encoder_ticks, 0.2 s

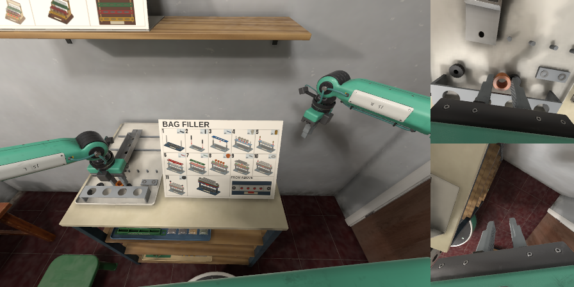R joints 89 61 -93 92 -91 86 -1, 616 -418 158, 1 0 -100, 53 -85 0, 27. L joints 87 61 -109 109 -99 70 45, 522 335 40, 0 0 -100, -10 -100 0, 32. Torso joints 656. Base. Camera 135 -7 628, 69 -6 -72, -8 -100 0
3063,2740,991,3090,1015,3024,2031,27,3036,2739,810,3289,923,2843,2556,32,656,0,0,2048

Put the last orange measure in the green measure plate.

3063,2740,991,3090,1015,3024,2032,27,3035,2734,812,3281,926,2844,2552,22,656,0,0,2048
